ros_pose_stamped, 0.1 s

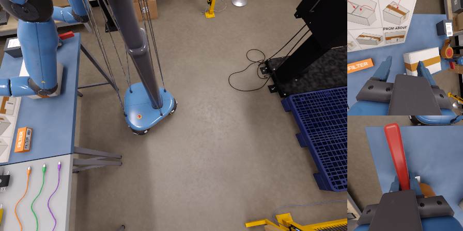R 493 -339 886, 0 -1 -100, -19 98 -1, 26. L 629 225 1139, 35 -41 -84, -36 -89 28, 70. Base. Camera -252 689 1692, -1 -33 -94, -99 15 -4
right_pose: {position: {x: 0.4929, y: -0.3388, z: 0.8864}, orientation: {x: 0.095, y: -0.995, z: 0.007, w: 0.000}}
right_gripper: {position: 0.0262}
left_pose: {position: {x: 0.6286, y: 0.2250, z: 1.1385}, orientation: {x: 0.947, y: -0.151, z: 0.215, w: 0.183}}
left_gripper: {position: 0.0701}
base: {forward: 0.0000, left: 0.0000, turn_left: 0.000}

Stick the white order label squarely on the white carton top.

right_pose: {position: {x: 0.4923, y: -0.3385, z: 0.8745}, orientation: {x: 0.098, y: -0.995, z: 0.002, w: -0.006}}
right_gripper: {position: 0.0502}
left_pose: {position: {x: 0.6278, y: 0.2260, z: 1.1387}, orientation: {x: 0.947, y: -0.151, z: 0.215, w: 0.184}}
base: {forward: 0.0000, left: 0.0002, turn_left: 0.000}
